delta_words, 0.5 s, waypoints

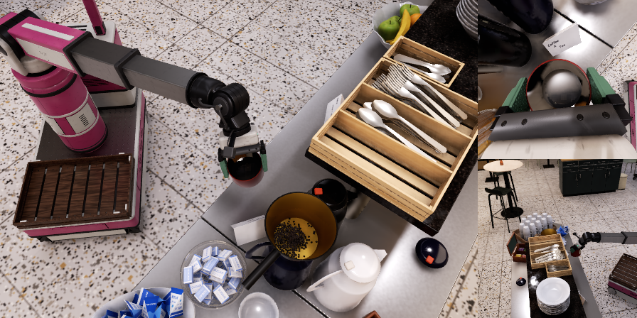R 14 795 468, 19 83 -52, -98 17 -9, 91. Camera 950, 0 85 53, 100 0 0

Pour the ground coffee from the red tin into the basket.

R left 6 down 89 away 23 tipnear 13 ccw 7 tipleft 7 close 10
